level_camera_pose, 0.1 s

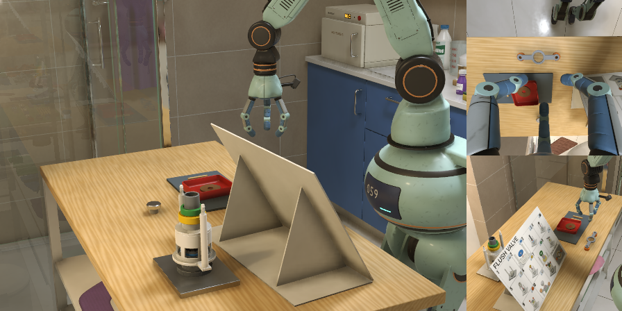R 75 507 1810, 0 100 -1, -11 -1 -99, 61, tips 0 -39 147, 33 19 147, -33 19 147. Base. Camera 695, -1 30 95, 100 2 0
R519627702500600499489499401061t500500500i500500500m500500500 B500500500

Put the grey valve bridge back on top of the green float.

R520642707500600500488500401061t500499500i501500500m499501500
